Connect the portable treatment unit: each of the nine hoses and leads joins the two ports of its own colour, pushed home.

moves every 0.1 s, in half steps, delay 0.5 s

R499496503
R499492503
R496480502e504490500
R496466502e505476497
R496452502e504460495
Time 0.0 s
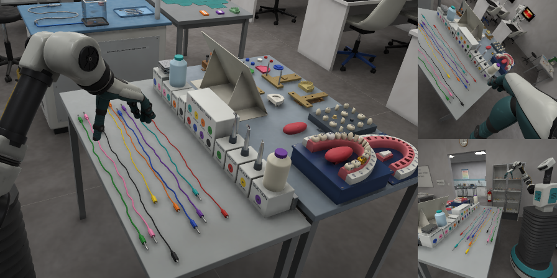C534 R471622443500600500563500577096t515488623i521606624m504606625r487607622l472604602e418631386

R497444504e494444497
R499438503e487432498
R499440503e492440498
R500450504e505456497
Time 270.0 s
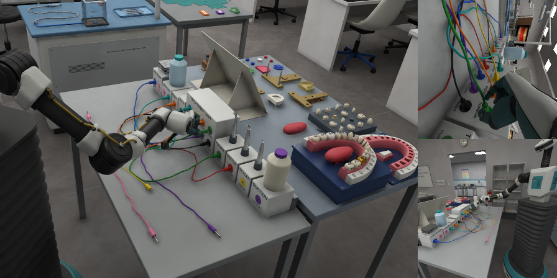C534 R519724595569563536453500588012t515528624i515566625m506544573r490541566l479539559e454679492

Rt499503500i500496500
Rt499503500i500496500
Rt500501500i500498500
Rt501506498i501494498m500500499
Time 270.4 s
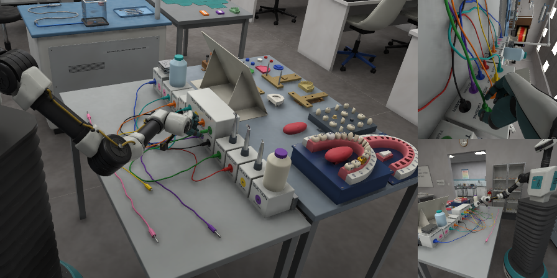C534 R519724595570562537453500588011t515529624i515566625m506544574r490541566l479539559e453680492

Rt500501500i500498500m500500501
Rt501508498i501492498m500500499r500500499
Rt502516494i503484493m500500497r500500497l500500498
Rt503524490i505477489
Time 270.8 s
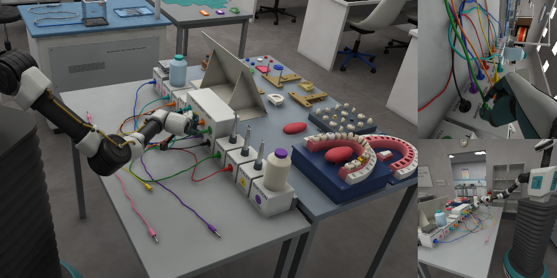C534 R519724595570562537453500588004t515533624i515561625m506544574r490541566l479539559e453680492

Rt502520492i504480491m500500497r500500497l501500497
R498496501t502522491i504478490m500500497r500500497
R504496503t503523490i505477489m500500497l501501498
R506496503i505476488m500500497r500500497l500500498
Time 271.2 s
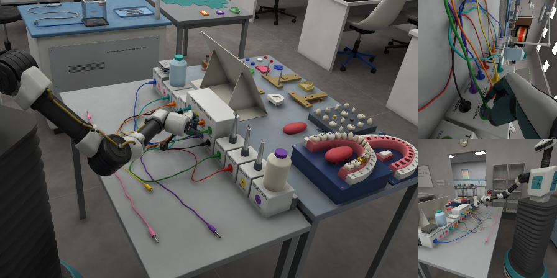C534 R519724595570562537453500588000t515537623i516557625m506544574r490541566l479539559e453680492

R511494503t503524489m500500497l500500498
R514494504m500500497r500501497l500500498
R517494507m500500497l500501498
R521494509
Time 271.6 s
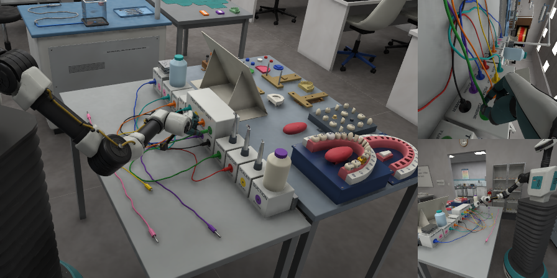C534 R519725595570562537453500588000t516539623i516556624m506544569r490540561l479540556e453680492

R524494510501500497500m500501498r499501498l500501498
R526494511
R530494513
R533496514
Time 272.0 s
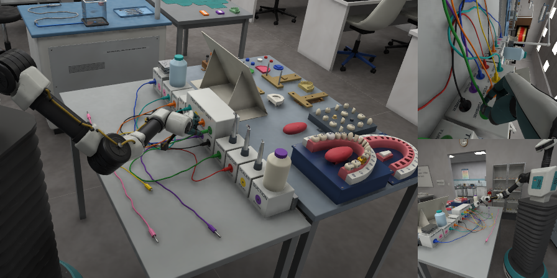C534 R520724595569562537453500588000t516539623i516556624m506544566r490541558l479540553e454679493

R529496512
R525494509
hold
hold
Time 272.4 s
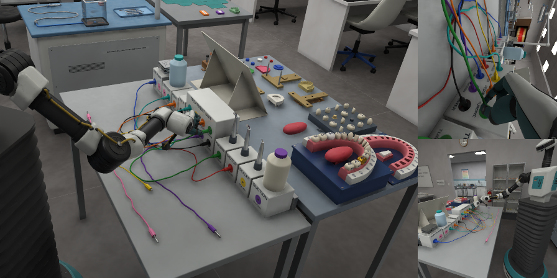C534 R521724595569562537452500588000t516540623i516556624m506545564r490542556l478541551e454679494

R516496505t502523490i504476489m500500499r500501499l500501500
R510496501t502522490i504477489
R502498499
R494498497t501521491i503478490r500501500
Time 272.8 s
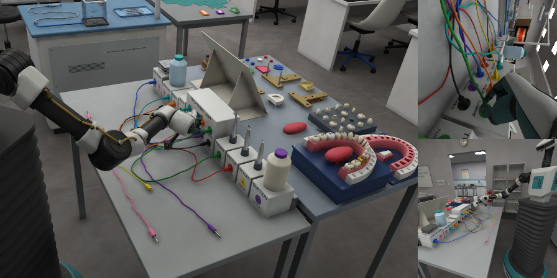C534 R522724596568563537452499588000t516540623i517556624m506545564r490542556l478541551e454679497

R494498497t501514495i502484494m500500502r500499502l500499501
Rt500501499i500497498m500499505r500499504l501498505
Rt499492501i498506500m500497508r500498508l501497506
Rt499490502i498507501m500499508r500499505l501498506
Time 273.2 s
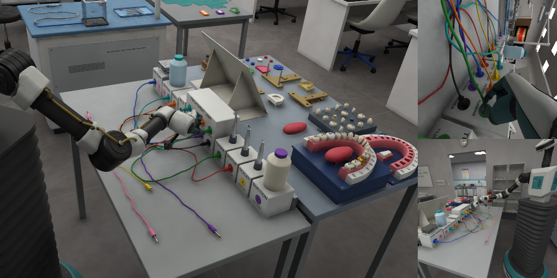C534 R522724596569562537453500588000t516540623i517556624m506545563r490543556l478542551e454679496

Ri498507501
R496492500t500493501i499506501m500501503r500500502
R488472502497504504500m500500502l500500502
R479452500496508509500r500500502
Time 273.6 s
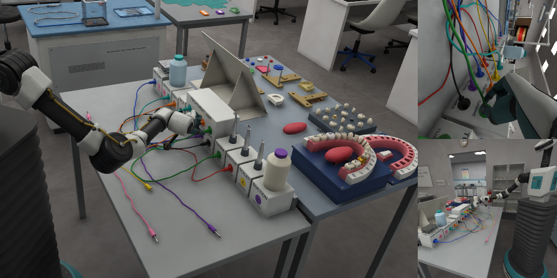C534 R522724596570561537453500588000t516539623i517557625m507544566r490542559l478540554e454679494

R476442497492516514500r500500502
R475446491490526515500
R475456484489534513500
R475470475490536510500
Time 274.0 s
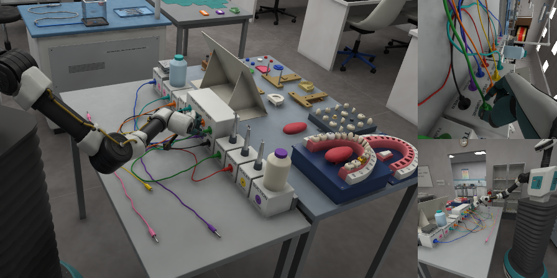C534 R521723596569562536454500589012t515528625i515566626m507544573r490541564l479539559e454679493

R472482470492538507500
R469492464495538503500
R464502458496540502500
R460508456498540501500
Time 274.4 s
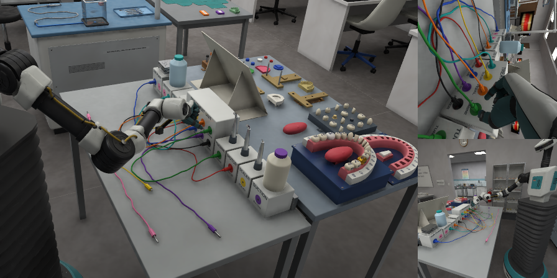C534 R516713593568571520469503595013t515527625i515566626m507543574r490541566l478539560e456676490

R454514452500540500500
R452518449501538497500
R451522447503538496500
R451526447505540497500
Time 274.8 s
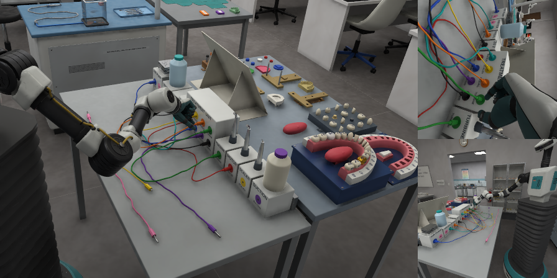C534 R512711586568573501492506599013t515527625i515566626m507543574r490541566l478539560e455677488

R453526448504540498500
R458526448504538498500
R460526451504538498500
R463528452501538497500
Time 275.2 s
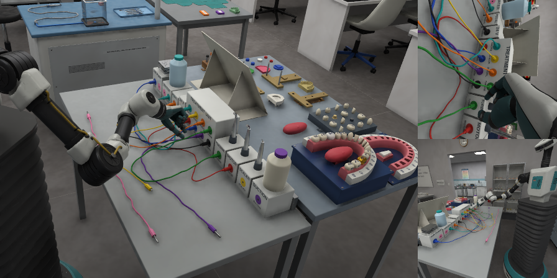C534 R503715575566573483520505598013t515527625i515566626m507543574r490541566l478539560e448683484

R464530454501540497500
R462530455499540498500
R461530457499538498500
R461530457499538498500
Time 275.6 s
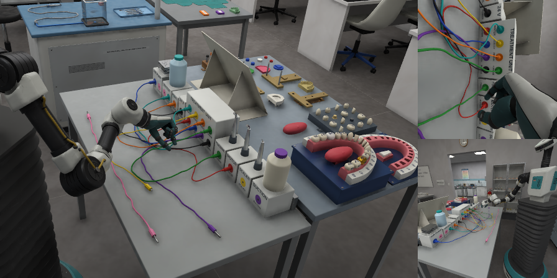C534 R492721562559573466549501587013t515527625i515566626m507543574r490541566l478539560e433694481

R464532458497536499500
R466530462496532497500
R471528472496524497500
R478524480497518499500
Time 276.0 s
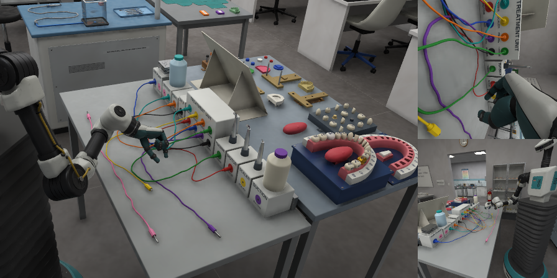C534 R484728551548573451572500570013t515527625i515566626m507543574r490541566l478539560e421701483

R488514491
hold
hold
hold
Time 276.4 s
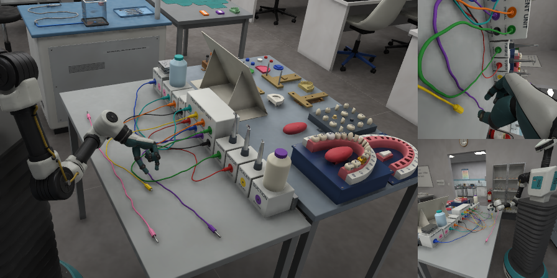C534 R477735543537571440586499552013t515527625i515566626m507543574r490541566l478539560e411704485

hold
hold
R499496503
hold
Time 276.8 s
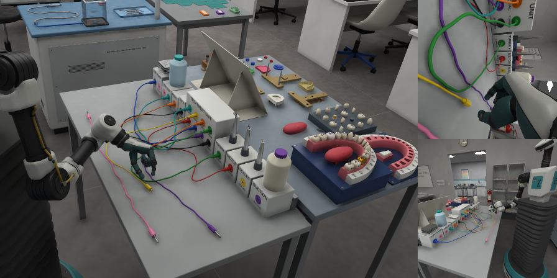C534 R475737541534571438587500549013t515527625i515566626m507543574r490541566l478539560e410705485

R499498503
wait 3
R497510499500496500500
R496524497497492499500
R494536497497488499500
R495540498500488500500
R495536498500492500500
R497530499500496500500
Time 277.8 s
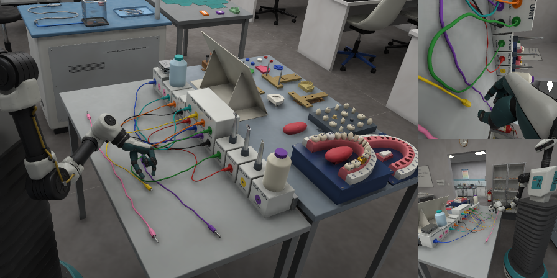C534 R476737542535571439587500549013t515527625i515566626m507543574r490541566l478539560e410705485

R499520503
R499514503
R499506503
hold
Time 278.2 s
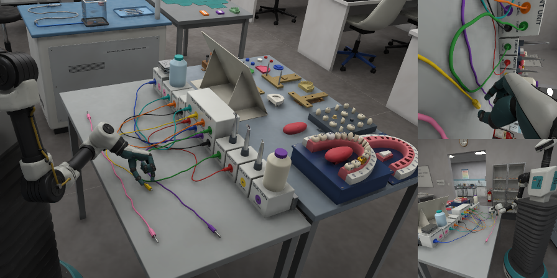C534 R475745541539570441583500555013t515527625i515566626m507543574r490541566l478539560e407705483

hold
Rt501507500i501493500
hold
Rt501507499i501492499
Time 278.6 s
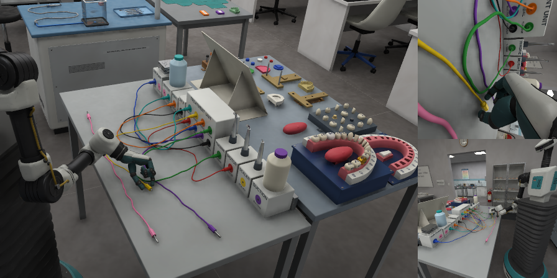C534 R475749541540570441583500556013t514527625i515566626m507543574r490541566l478539560e406705482

Rt501506499i502490499
Rt500505500i501491499
Rt500501500i501493499
Rt501507497i502488496m500500499r500500499l501500499
Rt502516493i504480492m500500497r500500497l501500497
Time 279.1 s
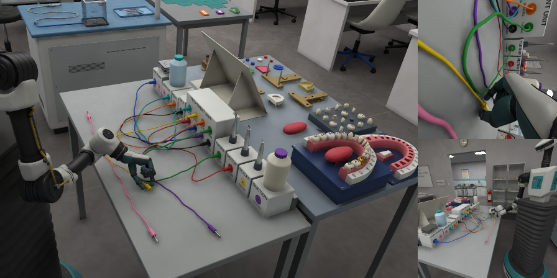C534 R475749541540570441583500556008t514531625i515565627m507543574r490541566l478539560e406705483

Rt503524490i505474488
Rt503522491m500500497r500500497l501500497
Rm500500497r500500497l501500497
Rm500500497
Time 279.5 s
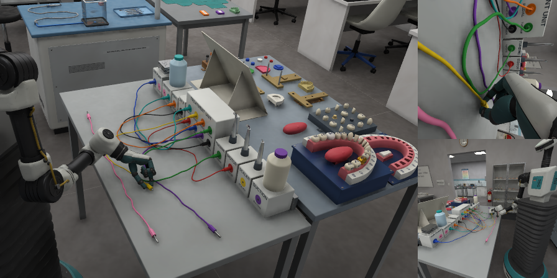C534 R475749541540570441583499556003t515534625i515561627m507543574r490541566l478539560e406705483

Rm500500497r500500497l500500498
Rm500500497l500500498
R497490499m500500497r500501497l500501498
R497468499
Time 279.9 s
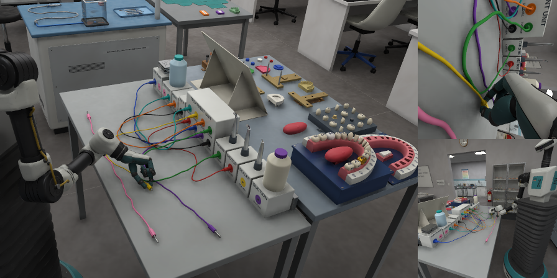C534 R475749541540570441583499556000t515536623i516559626m507543571r490541563l479539557e406705483

R500440504499496503500t502519493i504478491m500500497r500501498l500501498
R504420511497490506500t501512497i503485495
R507422517493482513500t501509497i502488496m500501498r499501498l500501499
R509438520491476516500
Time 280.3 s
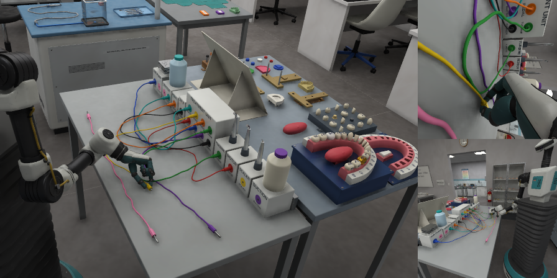C534 R475749541540570441583500556000t515536623i516559626m507544566r490541559l479539553e406705482

R507460521490472519500r499501499
R507472521488472520500t501511497l500501500
R509480520489472522500
R510486522491472521500
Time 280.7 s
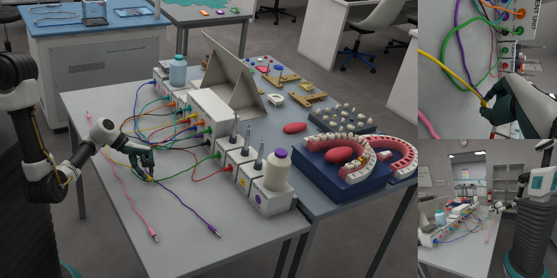C534 R476737542540571442580503560001t515535624i517559626m507544564r490542557l479540551e410704481

R510492522492474518500
R508494523492476515500
R508498523495482512500
R511502524497490506500
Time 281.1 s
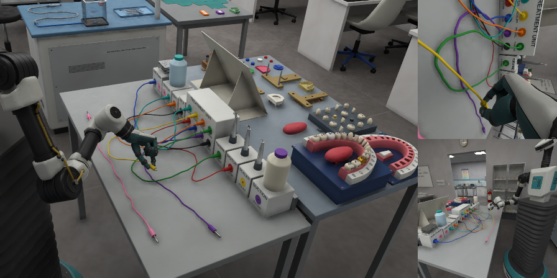C534 R478729547542573445563521575002t515535624i516559626m507545563r489542556l478542551e423699479

R509504520499496503500
R502502512
hold
R498496501
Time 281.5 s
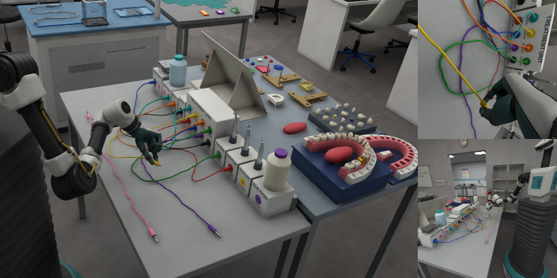C534 R480728551542574448547531583002t515535624i516559626m507545563r489542556l478542551e431695480

hold
hold
hold
B500498498
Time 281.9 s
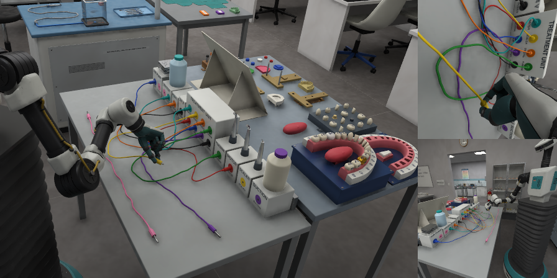C534 R482729554542575449544532584002t515535624i516559626m507545563r489542556l478542551e432695483

B499492493
B498484486
B497475479
B496468473
B495463468
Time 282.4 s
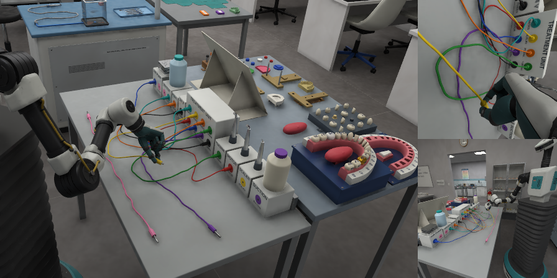C534 R482729554542575449544532584002t515535624i516559626m507545563r489542556l478542551e432695483

B494459464
B494457461
B494458462
B494459464
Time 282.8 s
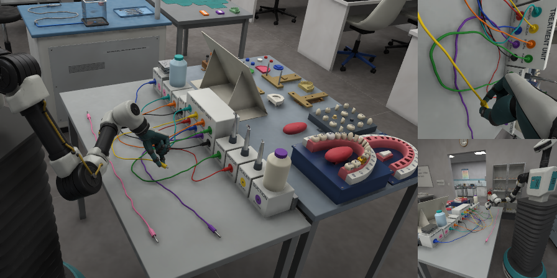C534 R491729544540575447548532581002t515535624i516559626m507545563r489542556l478542551e439695473

B495462468
B496467471
B496474477
B497482484
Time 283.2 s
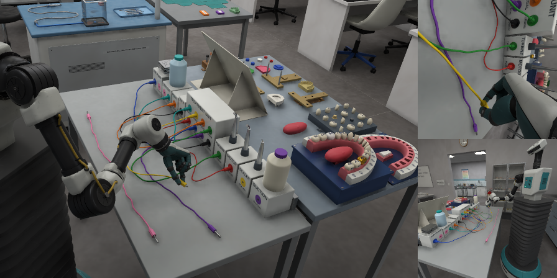C534 R510729520533575443557532576002t515535624i516559626m507545563r489542556l478542551e450695455

B499490491
hold
hold
hold
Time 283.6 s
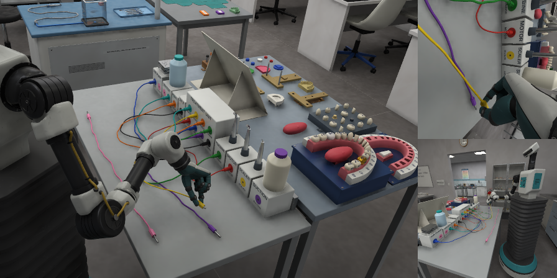C534 R523729500528575440563532571002t515535624i516559626m507545563r489542556l478542551e457695443

hold
hold
hold
hold
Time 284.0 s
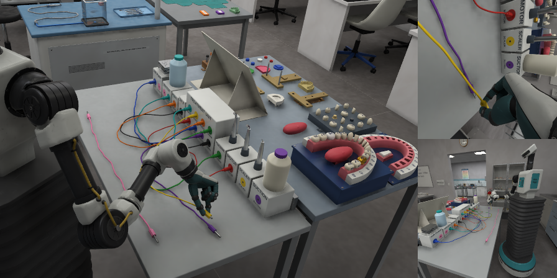C534 R526729492527575439565532568002t515535624i516559626m507545563r489542556l478542551e459696438

hold
hold
R508496523
R516496546502496499500
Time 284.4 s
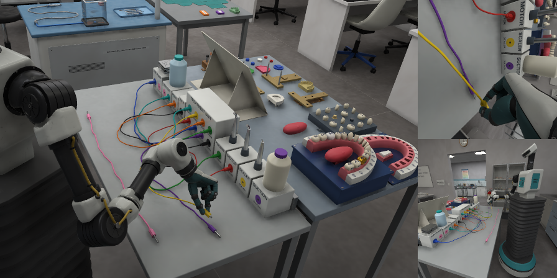C534 R526729492527575439565532568002t515535624i516559626m507545563r489542556l478542551e459695438

R519498560504484498500
R519498560507472496500
R517498552509466495500t502511496i501489496r500501500
R513498541511464494500t503514495i502486495
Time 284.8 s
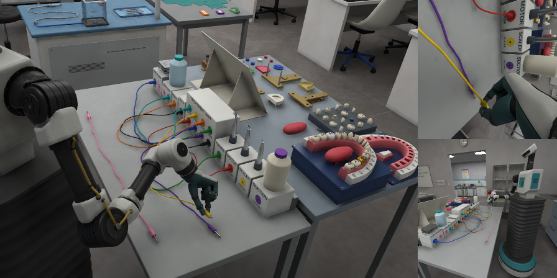C534 R526729492527575439565532568002t515535624i516559626m507545563r489542556l478542551e459695438

R512498534511462494500t503516494i503484494
R510498531511462494500t502518494i503481493
R509498529511462494500t502520493i504479492
R509500529511464494500t501522491i504477490
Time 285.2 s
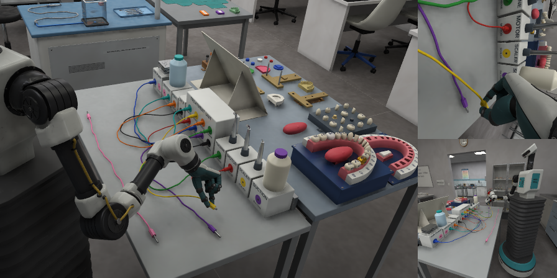C534 R530729503533576444558530576002t515535624i516559626m507545563r489542556l478542551e458700448

R511500528511464494500t501522491i504475489
R513502527511462494500t502520492i501477490
R513504527509462495500t504521491i500475488
R513504527509462495500t505522491i504475489
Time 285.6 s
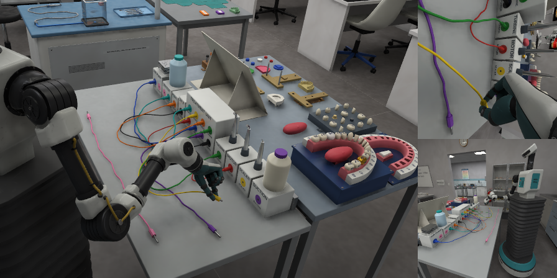C534 R534729512551578463534521592001t517536624i516559626m507545563r490543556l478542551e460696442

R514502526511462494500
R516504525511462494500
R517506527511462494500
R518508529509464495500
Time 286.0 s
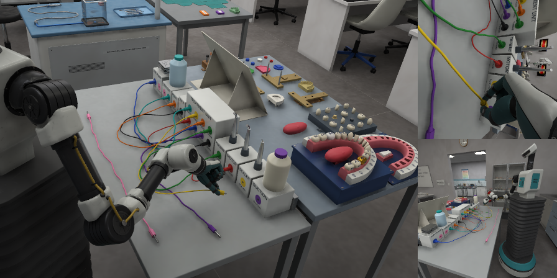C534 R537730518560578481513514598000t514536624i516559626m507545563r490543556l478542551e464693438

R522510531509464495500
R528512535509464495500t503520492i500477490
R533518536509472495500t504522491i501475489
R534524538506480499500
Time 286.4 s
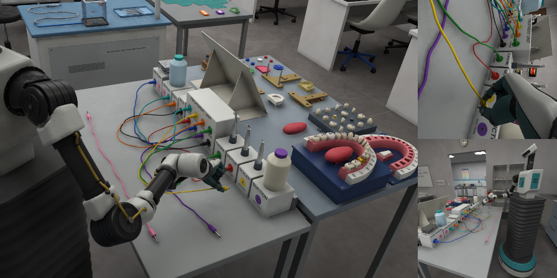C534 R541731525566575506482507598000t516536624i520559626m507545563r490543556l478542551e470687434

R529524532t504519492i502479491
R521518525502496499500t502521491i504477490
R508508511t501519493i504479492
Rt499512496i501485495m500501499
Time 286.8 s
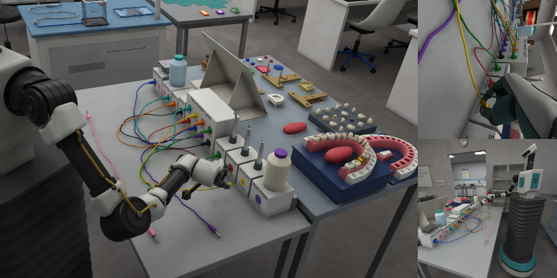C534 R547734532564572527459502591001t516536624i519559626m507545563r490543556l478542551e475686441

R499496498t500509497i498487495
Ri499487495
Ri501488496
hold
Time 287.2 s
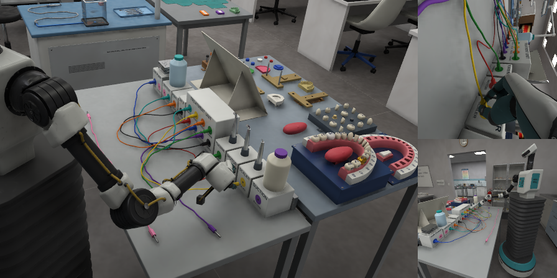C534 R552739538562571533453500588001t519536624i517559626m507545563r490543556l478542551e477688449

R501496502498496501500
R505494502498492501500
R508492502500492500500
R505494502t499510497
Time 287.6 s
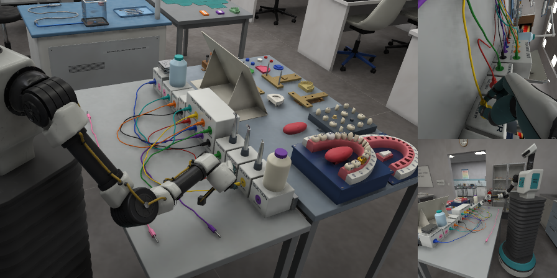C534 R553739538562571533453500588002t518535624i516559626m507546562r490543556l478542551e477689450

R502496504
R501496502
R501496502
R501496502
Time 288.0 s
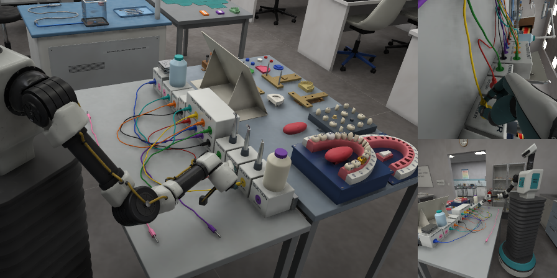C534 R554739539561571535450500587002t518535624i516559626m507546562r490543556l478542551e479687452

R502496504
R505496504t499513496i502486495m500499501
R506496503t499515495i503483494
R506498503500498500500t499517494i503481493
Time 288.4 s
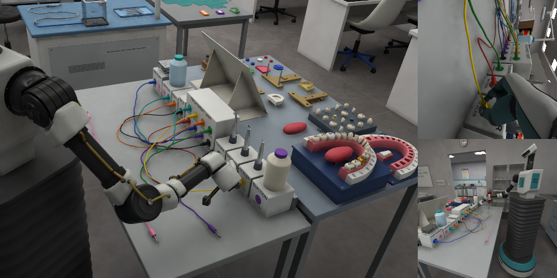C534 R555739539561571536449500586002t517535624i516559626m507546562r490543556l478542551e479687452

R509498504t500519493i504479491
R510496506t500521492i504476490
Rt500522491i504475489
R505496504499500498500
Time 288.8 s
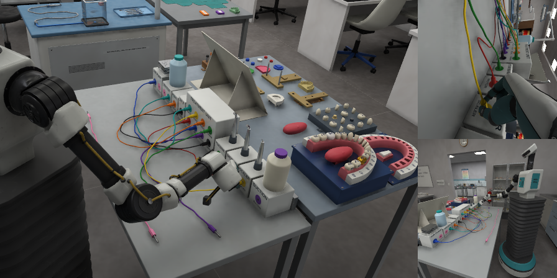C534 R555739539560571536449500586002t518535624i516559626m507545562r490543556l478542551e479687453

Ri501476489
hold
hold
hold
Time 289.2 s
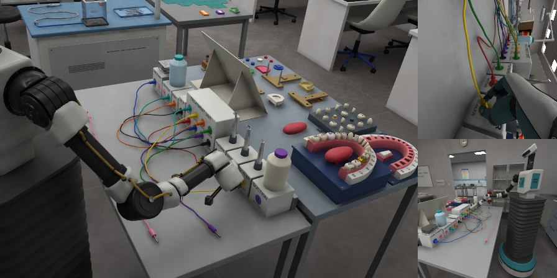C534 R556739540560571537448500585001t518536624i518558626m507545563r490543556l478542551e480687454

R509498504501498497500
R513498507501496497500t501532484i507467482
R515496508500496500500t502535482i508464479
R515496508500494500500i508463479
